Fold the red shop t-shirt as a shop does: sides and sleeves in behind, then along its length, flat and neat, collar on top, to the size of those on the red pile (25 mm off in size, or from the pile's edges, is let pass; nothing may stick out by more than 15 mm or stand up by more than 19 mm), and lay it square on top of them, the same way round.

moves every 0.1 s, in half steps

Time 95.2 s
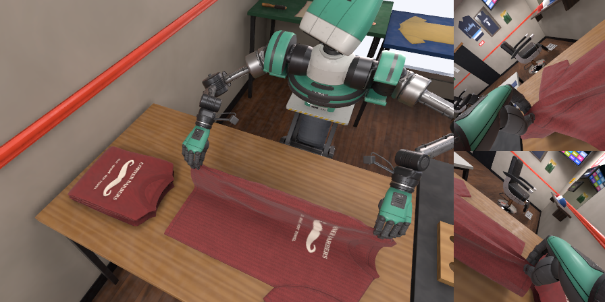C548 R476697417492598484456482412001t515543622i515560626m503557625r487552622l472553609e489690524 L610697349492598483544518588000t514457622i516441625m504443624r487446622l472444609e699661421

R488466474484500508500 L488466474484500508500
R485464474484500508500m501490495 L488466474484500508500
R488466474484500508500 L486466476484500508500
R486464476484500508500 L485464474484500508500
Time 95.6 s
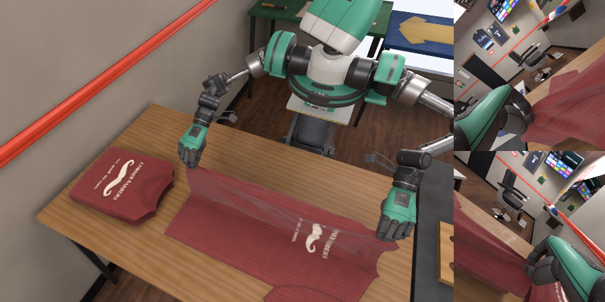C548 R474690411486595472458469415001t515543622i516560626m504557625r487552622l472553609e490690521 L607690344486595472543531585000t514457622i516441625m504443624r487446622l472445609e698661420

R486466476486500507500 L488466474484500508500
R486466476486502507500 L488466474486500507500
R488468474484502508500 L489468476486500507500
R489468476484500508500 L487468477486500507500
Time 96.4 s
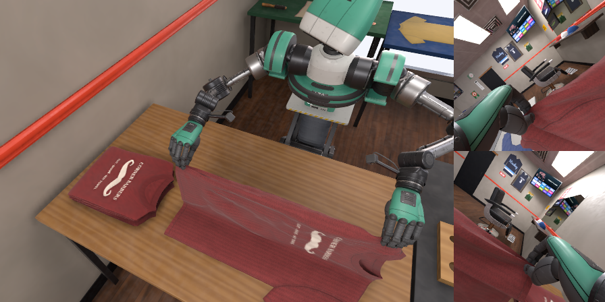C548 R468676400478586454461449423000t515543622i516560626m504557625r487552622l472553609e491690515 L602676333477586454539551577000t515456622i516441625m504443624r487446622l472445609e694662418

R492480484490500507500 L493478486491500504500
R494482487491500504500 L494482487493500504500r500501500
L497488492495500503500
hold
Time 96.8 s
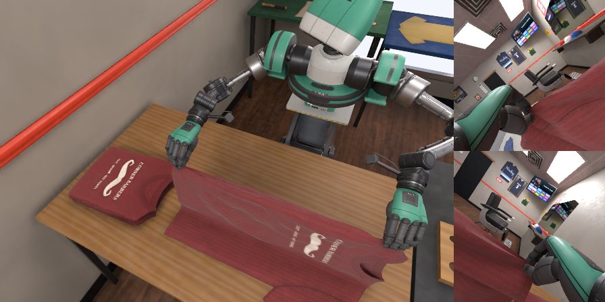C548 R467673397475583449463444426000t515543622i516560626m504557625r487552622l472553609e491690513 L600673330475583450537556574000t515456622i516441625m504443624r487447622l472445609e693662417

hold
hold
hold
hold
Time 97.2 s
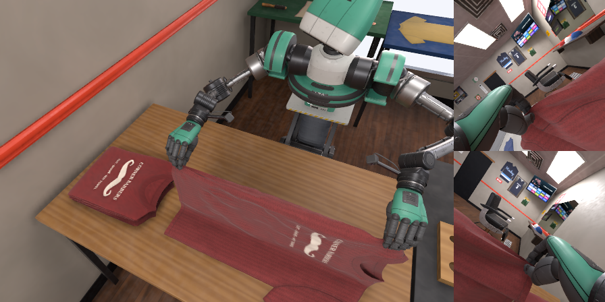C548 R467673397475583449463444426000t515543622i516560626m504557625r487552622l472553609e491690514 L600673330474583450537556574000t515456622i516441625m504443624r487447622l472445609e693662417

hold
hold
hold
hold
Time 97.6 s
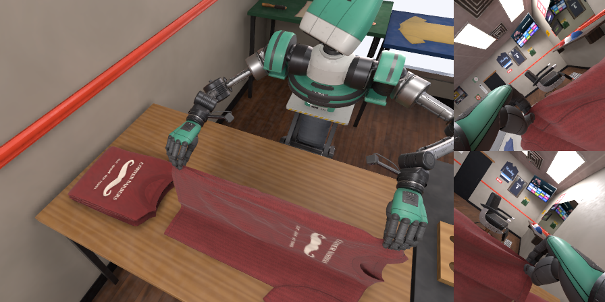C548 R467673397475583449463444426000t515543622i516560626m504557625r487552622l472553609e491690514 L600673330475583450537556574000t515456622i516441625m504443624r487447622l472445609e693662417

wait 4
Lm500508497
L501500502
R499506503 L501508502
R499516503499502503500 L501516504498500501500i504521492
R501522504 L502522506
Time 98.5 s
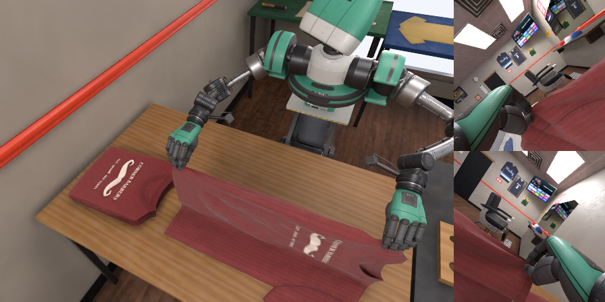C548 R467674398475582449463443426000t515543622i516560626m504557625r487552622l472553609e491691514 L600674330474582449537557573000t516456622i519441625m503443625r487447622l472445609e693662417

R504524507498500501500 L503524508498498501500t504472485m501508496
R504526509498500501500 L506526508498498501500m501509496r500502499l500501500
R505526511497500502500 L505524511
R504526514 L506524513498500501500
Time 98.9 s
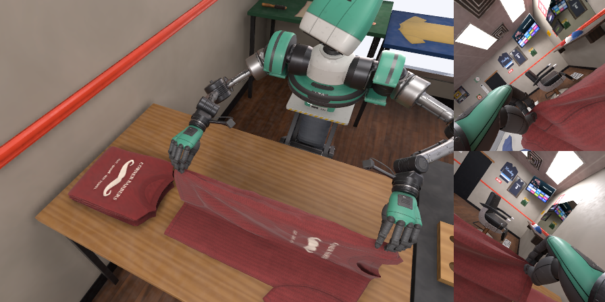C548 R468680399473581448463442427000t515543622i516560626m504557625r487552622l472553609e492693518 L601680332474582448536558573000t520457622i526441626m504443625r487447622l472446609e695664418

R508524516498500501500 L508524516497500502500t500471484i494521491e515500512
R510522522498500501500 L512524521
R514520529 L515522526
R517522532498500501500e500504543 L517524532498500501500t499470484m501509496
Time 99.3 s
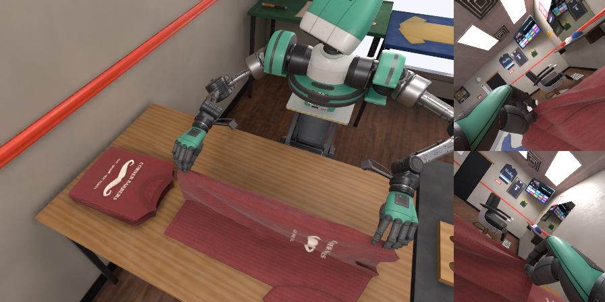C548 R470685403473581447464441428000t515543622i516560626m504557625r487552622l472553609e493695525 L603685336473581447536559572000t521458622i529443626m504443625r487447622l472446609e699664421

R518522534e500504543 L516522535i491519492
R516522535498500501500e503504544 L518522534
R515524533e504506543 L518524534497500499500
R515524533498502501500e506504542 L517526532i493521491m500509496r500502500l500501500
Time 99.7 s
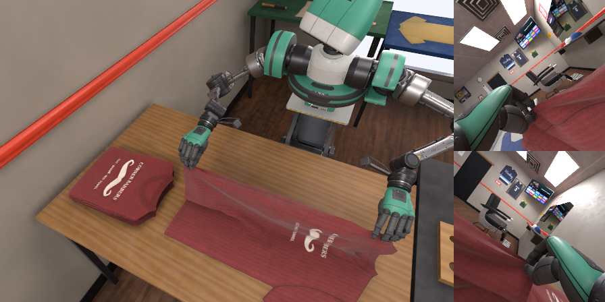C548 R473690410472580446465439429000t515543622i516560626m504557625r487552622l472553609e493696534 L607690343473579446535561571000t520457623i526441626m505443625r487448621l472446609e704664426

R515528531497502499500 L515528531498500501500
R515528531497500499500 L516526528t501470484i496522491
R515528531498500501500 L517528529498500501500
R514528529 L517528529i501523491m501509496
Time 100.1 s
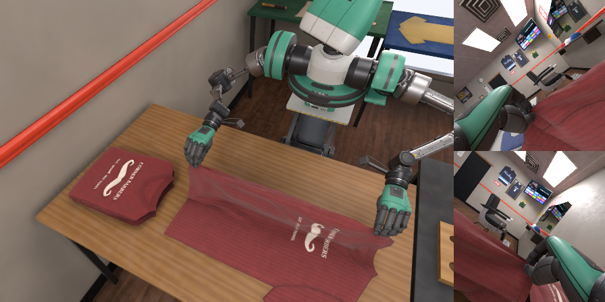C548 R476696417472579445464438430000t515543622i516560626m504557625r487552622l472553609e495698543 L610696349473579445535562570000t517456623i518441626m504444625r487449622l472447609e708664430

R514528529498500501500 L514528529498500501500i501523490
R513528530 L513528527
R512528528 L515528526t499469483m500510495l501501500
R513528527 L513526527498500501500i490521491
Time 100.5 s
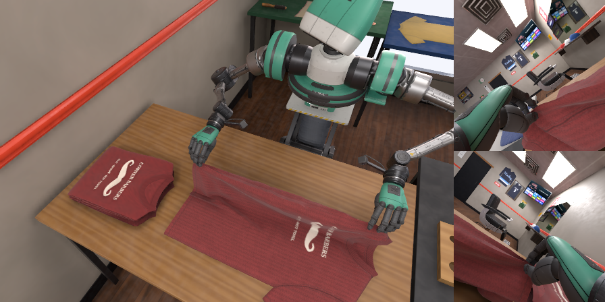C548 R479702422471578444465437430000t515543622i516560626m504557625r487552622l472553609e499699550 L613702355472578444535563570000t522458623i530443626m505443626r487449622l472447609e711663433

R515528526498500501500 L513526527
R512526526 L512526526
R511524524 L513526523i493522490r500501500
R510524522 L512524521498500501500
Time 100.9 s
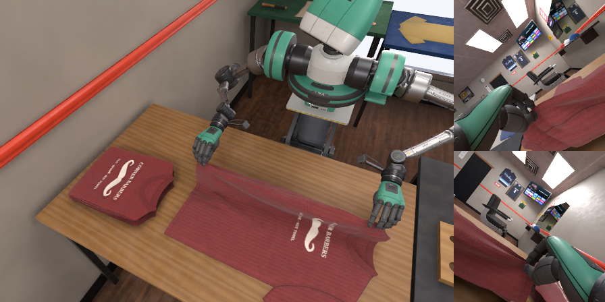C548 R482707428471577443465436431000t515543622i516560626m504557625r487552622l472553609e503701556 L615708360472577443534563569000t520457623i526442627m504444625r487450622l473448609e713663436

R510524519498500501500 L510522519
R509520518 L510520519
R509520518 L509518518
R507518517 L508518516
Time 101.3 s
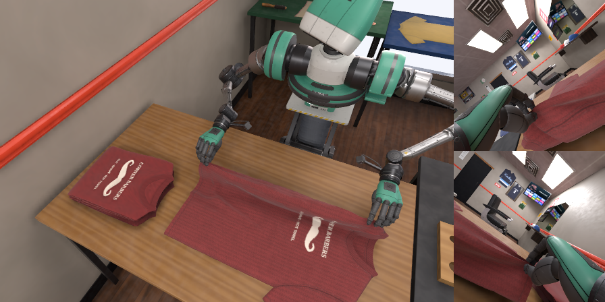C548 R484712431471577443466436432000t515543622i516560626m504557625r487552622l472553609e508704561 L617712364472577443534564569000t520457623i525442627m504444625r487450622l473448609e714662438

R507516514 L506516513498500501500
L504508507
R501502502
L500500500
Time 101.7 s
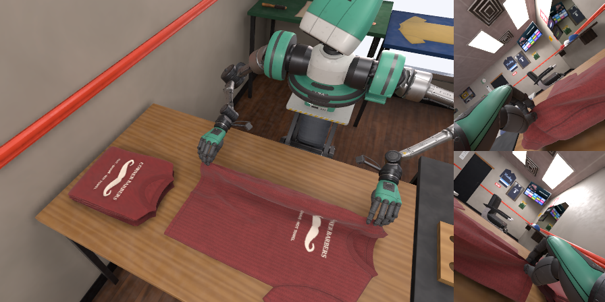C548 R485714433471577443466436432000t515543622i516560626m504557625r487552622l472553609e510704562 L618714366471576442534565568000t520457623i525442627m504444625r487450622l473448609e715662438

hold
hold
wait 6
R502506503 L501508502
R503514505 L502514503
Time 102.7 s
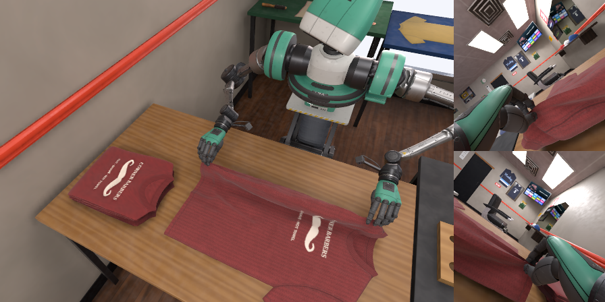C548 R485715433471577443466436431000t515543622i516560626m504557625r487552622l472553609e510705563 L618715366471576442534565568000t520457623i525442627m504444625r487450622l473448609e715662438

R502520506e512506507 L504520507
R503520508e514506507 L504520507502502499500
R504520509e517508511 L504520509
R505522511e519508511 L505520511
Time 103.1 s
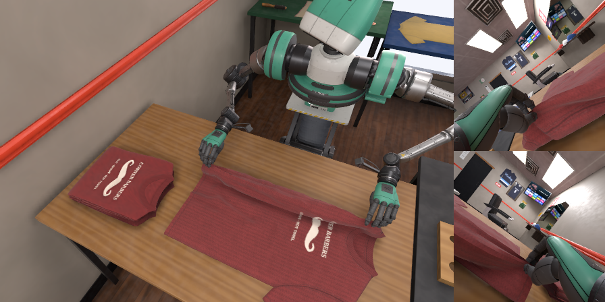C548 R485719435471577443466436432000t515544622i516560626m504557625r487552622l472553609e513706564 L619719367471577443535564568000t520457623i525442627m504444625r487450622l473448609e714663438

R506520513e519506511 L506520513
R508516516e520504516 L509516513
R510514519e521504517 L509514518
R512512521e522502522 L512512521
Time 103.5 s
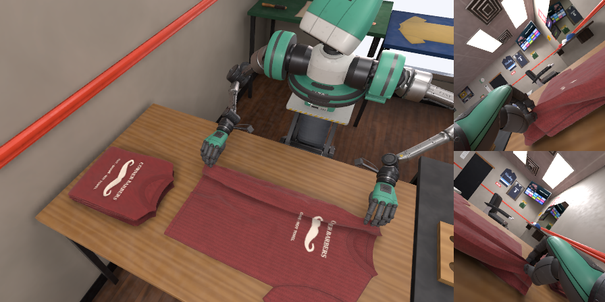C548 R487723438471577443466436432000t515543622i516560626m504557625r487552622l472553609e518707567 L621723371471577443535564569000t520457623i525442627m504444625r487450622l473448609e715663439

R514510524e524498525 L512510526
R514510529e528496527 L514510529
R515510531e530496528 L515510531
R515510531e530496528 L517510529
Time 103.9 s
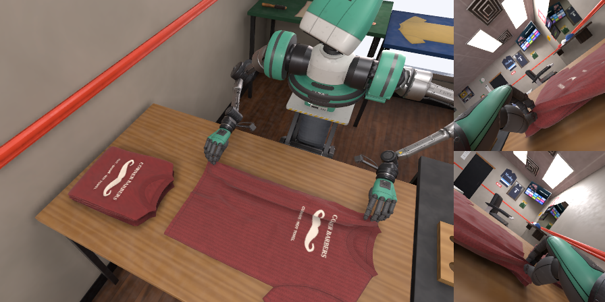C548 R490725443471576442466436432000t515543622i516560626m504557625r487552622l472553609e523706573 L623725376471577443535564569000t520457623i525442626m504444625r487450622l473448609e716661441

R514512529e532496527 L517510529
R514512529e531494525 L514512529
R513512527e533494524 L513512527
R513512527e533494521 L513514527
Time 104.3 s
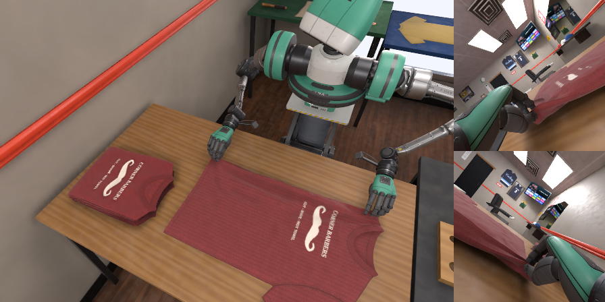C548 R493728449471576442466436432000t515543622i516560626m504557625r487552622l472553609e530705578 L626728382471577443535564569000t520457623i525442626m504444625r487450622l473448609e718659443

R512510526e533494521 L514512524
R513512527e532494520 L514512524
R512512526e531492518 L512510526
R512510526e528490517 L512508526
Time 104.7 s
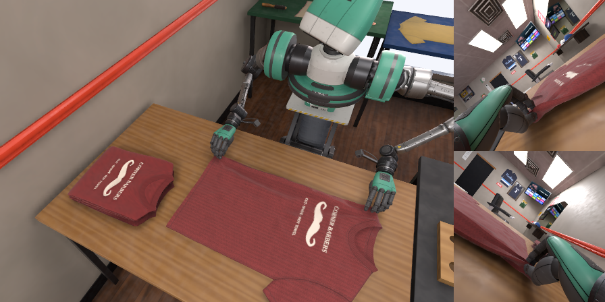C548 R496730455471576442465436432000t515543622i516560626m504557625r487552622l472553609e536704582 L629730388471577443535564568000t520457623i525442626m504444625r487450622l473448609e718658444

R513506523 L513508523
R512508521 L512508521
R510506519502500499500 L510506519502500499500
R508506519 L509506518
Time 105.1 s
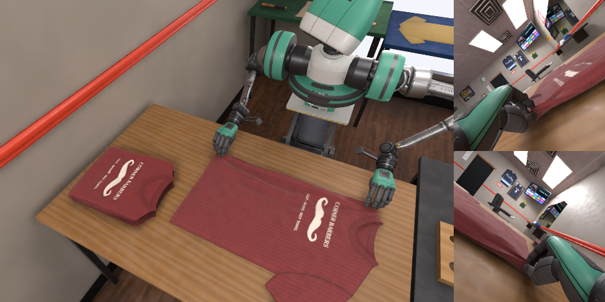C548 R498732459471577443465436432000t515543622i516560626m504557625r487552622l472553609e542702586 L632732392471577443535564569000t520457623i525442626m504444625r487450622l473448609e719657445

R507504517502500499500 L508504516502500499500
R507504514r500499499 L506502513502500499500
L506502508
hold
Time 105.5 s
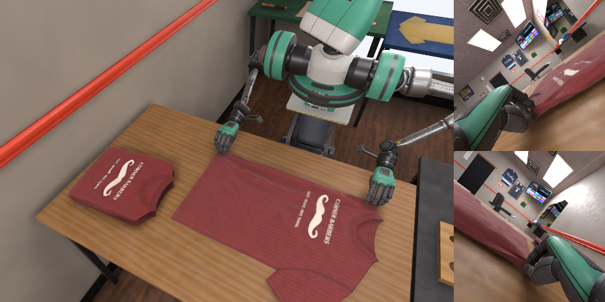C548 R499733462472577443465436431000t515543622i516560626m504557625r487552622l472553609e544700588 L633733395472578444535563569000t520457623i525442626m504444625r487450622l473448609e719656446

L500500500
hold
hold
hold
R501500502t504527486m501490495 L501498502t500471485i494521491m500509496
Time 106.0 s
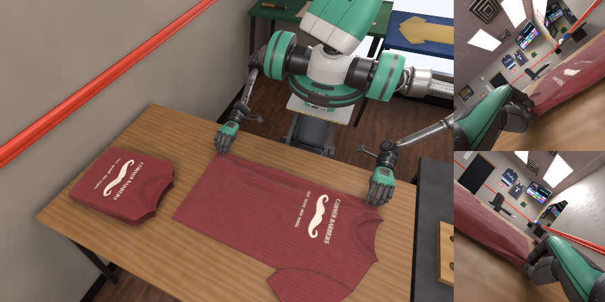C548 R499733462472577443465436431000t515543622i516560626m504557625r487552622l472553609e544700588 L633733395472578444535563569000t520457623i525442626m504444625r487450622l473448609e719656446

R502498503t503515494i504484494m501494497r500502500l500503500 Lt498483492i495514494m500505497r500497500l499497500
Rt501497500i504495498m501500499r500507500l500506500 L502498503t497502500i499503498m500498500r501492500l499492500
R501496504t500492502i503498499m500501500l500506500 L502496503t498507501i502501499
R499494503t498487502i502504499m500506500r501509500l500507500 L502494503t496514501i501495499m500493500r500489500l500492500
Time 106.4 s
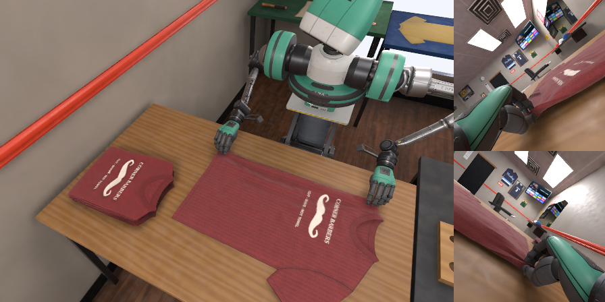C548 R500732463472577443465437431005t516539623i520558625m504558625r487558622l472558609e545699588 L633732396472578444535563569003t517460623i521442625m504442625r488444622l472442609e719655446

R501494502i502503500m500504500r501504500 L501494502t497509501i500498500m500497500r500496500l501496500
R501494502t499490501i501507500m500506500r500507500l500508500 L501494502t499509500i500493500m500493500r500493500l500493500
R501494504t500498500i500502500m500502500r500502500l501504500 L501494502t500502500i500497500m500497500r500497500l500496500
Rt501495500i500506500m500506500r500506500l501508500 L502494503t500506500i500493500m500493500r500493500l500492500
